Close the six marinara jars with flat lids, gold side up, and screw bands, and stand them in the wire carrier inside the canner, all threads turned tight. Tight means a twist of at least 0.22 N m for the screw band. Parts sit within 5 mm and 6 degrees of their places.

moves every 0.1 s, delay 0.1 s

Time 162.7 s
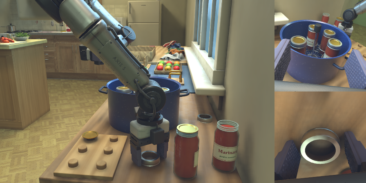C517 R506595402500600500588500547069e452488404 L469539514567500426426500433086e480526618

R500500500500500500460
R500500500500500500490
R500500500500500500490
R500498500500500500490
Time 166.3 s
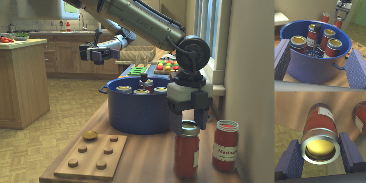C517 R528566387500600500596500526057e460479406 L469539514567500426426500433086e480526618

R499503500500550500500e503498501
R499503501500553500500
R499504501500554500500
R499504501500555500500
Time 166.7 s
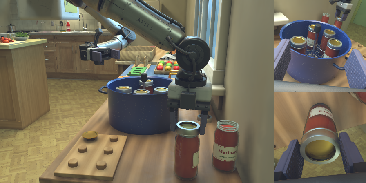C517 R528566386500600500587500451057e460479406 L469539514567500426426500433086e480526618

R499504501500555500500e503498502
R499504501500554500500e504497502
R499504501500554500500e503500501
R499504501500554500500e502500501
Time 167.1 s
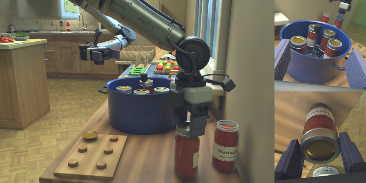C517 R528566386500600500524500403057e461478407 L469539514567500426426500433086e480526618

R499504501500554500500e504499502
R499504501500555500500
R499504501500555500500
R499504501500554500500
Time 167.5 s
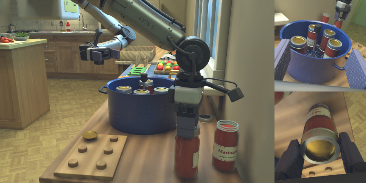C517 R528566386500600500446500416057e462477407 L469539514567500426426500433086e480526618

R499504501500554500500e503498502
R499504501500555500500e504498502
R499504501500554500500e502498502
R499504501500554500500e504499502
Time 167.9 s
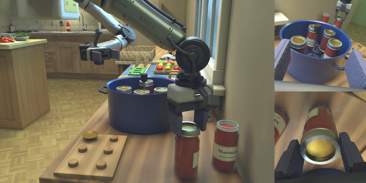C517 R528566386500600500402500481057e463476407 L469539514567500426426500433086e480526618

R499504501500555500500e501502501
R499504501500555500500e498504500
R499504501500554500500e499504500
R499504501500554500500e501501501
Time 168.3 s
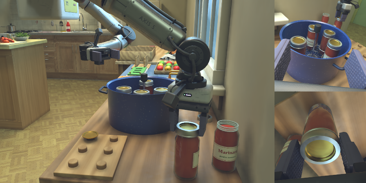C517 R528566386500600500419500558057e463476407 L469539514567500426426500433086e480526618

R499504501500553500500e502498502
R499504501500547500500e501500501
R499504501500537500500e502501501
R499504501500521500500e501501501
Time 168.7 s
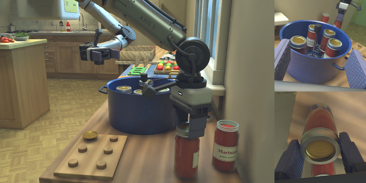C517 R528567386500600500474500596057e463476408 L469539514567500426426500433086e480526618

R499504501500508500500e500501501
Re501501501
hold
hold
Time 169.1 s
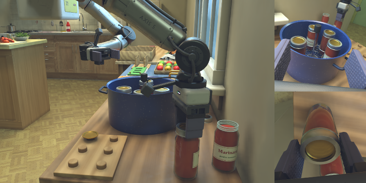C517 R528567386500600500480500598057e464475408 L469539514567500426426500433086e480526618

R499490502500499500500
R498475503500495500500
R500458504500481499500
R501449507500466500500
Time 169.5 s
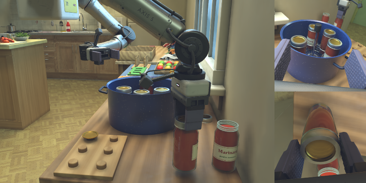C517 R528557388500600500468500595057e459469404 L469539515567500426426500433086e480526618

R501451512501455500500
R500459516501449500500
R499465520500447500500
R499468523500446500500
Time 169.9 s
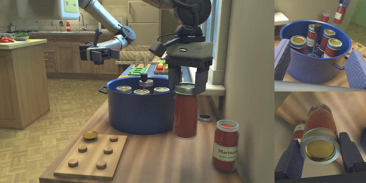C517 R527539395500600500413500549057e452462400 L469539514567500426426500433086e480526618

R499472527500446500500
R499477531500446500500e495492498
R498482534501446500500e500491500
R498485535501447501500
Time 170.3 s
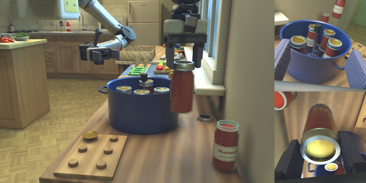C517 R527529408500600500405500469057e449458399 L469539514567500426426500433086e480526618

R498489536500447500500
R499492537500446500500
R498496538500446500500e509498504
R499497538500446500500e510496505
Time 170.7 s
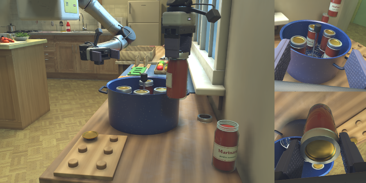C517 R526526424500600500457500410057e451457400 L469539514567500426426500433086e480526618

R498498538500446500500e511495506
R498499537500447500500e513498507 L501501498
R498498537500447500500e514497508 L508500489500499500500
R498498538500446501500e514497508 L517500478500496499500
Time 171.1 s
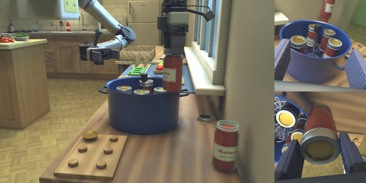C517 R525526441500600499537499407057e457456403 L470539513567500426426500433086e480526616

R499498537500446500500e515498509 L529500467500488499500
R498499537500446500500e517497511 L539500461500480500500
R497499536500447500500e519497513 L545500461500476500500
R498498538500447500500e519496514 L550500466500475500500
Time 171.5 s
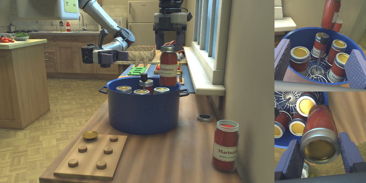C517 R524526457500600499593500463057e464455408 L486539497584499446446500416086e478530597

R499498544500449500500 L555500471500475500500
R498498548500455500500 L557500476501477501500
R498498544500470500500 L557499479500483501500e499487460
R498499534500486500500 L557501482500490500488
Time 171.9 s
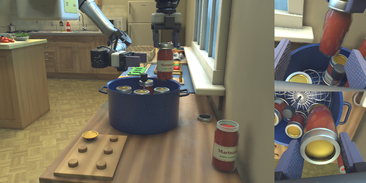C517 R523526477500600499596500527057e475454416 L510539485597500476476500403086e475529577

R499499519501495500500 L550500487500495500500
R500499506 L537500491500499500460
L519500495500500500460
L507500499500500500460
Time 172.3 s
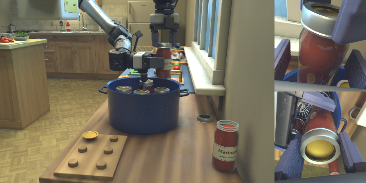C517 R523526482500600500595500531057e477454419 L526539481598499480480500402086e477524570

hold
hold
L500500500500500500460
L500500500500500500460
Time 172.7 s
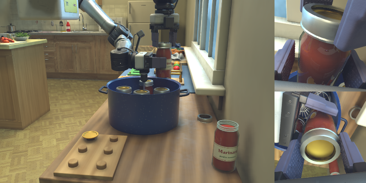C517 R523526482500600500595500531057e477454419 L527539481598499480480500402065e477524570

L500500500500500500460
L500500500500500500490
L501500500500500500490
R500498499499503500500 L501500500500500500490
R500498500499516500500
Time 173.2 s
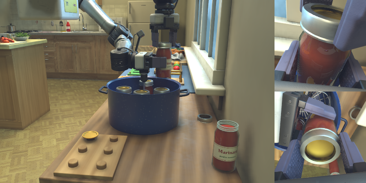C517 R523526482500600500595500530057e477454419 L527539481598499480480500402059e477524570

R500499500500531500500e500498500 L500500500
R500499500500543500500
R500499499500552500500e501497502
R500499500500556501500
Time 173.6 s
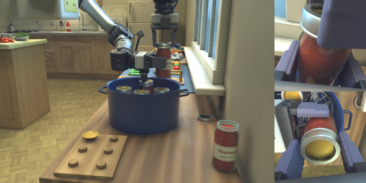C517 R523526482500600500598500480057e477454419 L526539481598499480480500402059e477524570

R500498500500557501500
R500498500499556500500
R500499500500556500500e500498500
R500499500500557501500 L501500500501500500500
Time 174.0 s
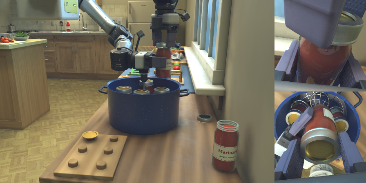C517 R523526482500600500549500413057e477454419 L526539481598499480480500402059e477524570

R501499499500557501500 L501500500
R500499500500556501500e500500500
R500499500499557500500
R500499500499557500500e500497500
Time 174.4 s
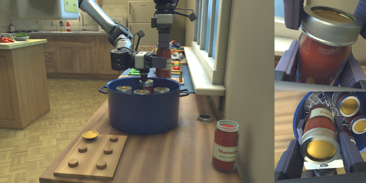C517 R523526482500600500467500406057e478454419 L527539481598500480480500402059e477523570

R500499500500557500500
R500498499500557501500e499498499
R500498499500555501500
R500498500499548500500
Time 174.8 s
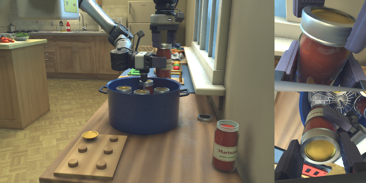C517 R523526482500600501407500463057e477454419 L526539481598500480480500402059e477523571

R501499500499541500500e500498500
R500499500500527500490
R500499499500511500490
R500499499500503500490
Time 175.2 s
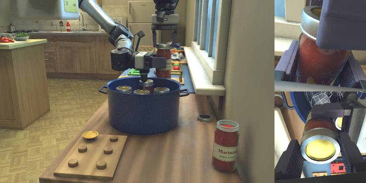C517 R523526482500600500400500509058e477454419 L526539481598500479479501402059e477523571

hold
hold
hold
hold
hold
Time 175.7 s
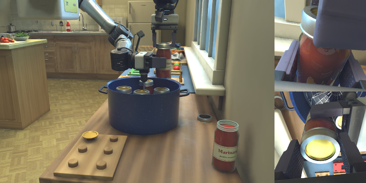C517 R523526482500600500400500509057e477454419 L526539481598500479479501402059e477523571

R500500500500510500500
R500500500500516500500
R501499500500513500500
hold
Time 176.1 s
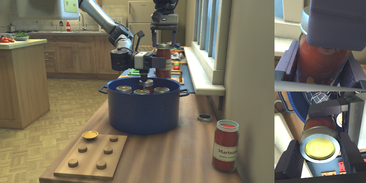C517 R523526482500600500402500520057e477454419 L526539481597500477477501403059e478523572

hold
hold
L500499501500497500515
R500500500500503500500
hold
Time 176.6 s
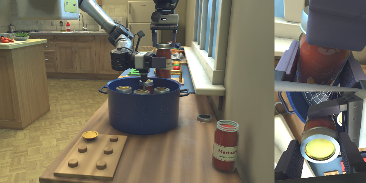C517 R523526482500600500402500522057e477454419 L526539481597500478478501403059e477523571

hold
hold
L500501499
L498501500499499500512
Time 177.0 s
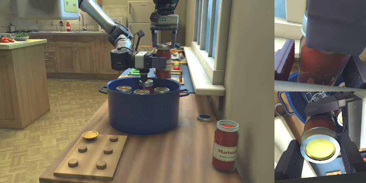C517 R523526482500600500403500524057e478454419 L527539481598500480480501402074e477523571

R500498500500499500500 L486500503
R500498500 L471500507500501500500
L455500512501504500500
R500500500500498500500 L446500517500507500500e497514525
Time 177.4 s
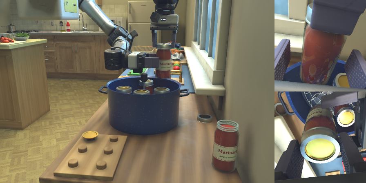C517 R523526482500600500403500524057e477454419 L515539484597500477477501403086e475527575

R500508501500487500500e502501502 L443500520500514500500e501510535
R500516501500474500500e504505503 L444500523500520500500e505506544
R500521501500461500500e504509503 L446500529500524499500e508501549
R500522500500453500500e504510503 L448500533500525499500e510497552
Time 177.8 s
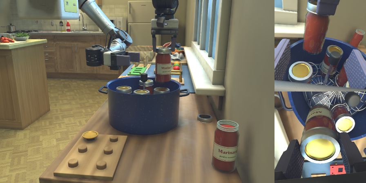C517 R523533482500600500401500487057e479457420 L490539494588500452452500412086e477530593

R501521500500449500500e504509504 L453500537500525500500e511491553
R501521499500448500500e505509505 L458500538500523500500e510487552
R500522500500448500500e505509505 L468500534500516500500e505490541
R500521500500450500500e505509505 L479500526500508500500e500495528
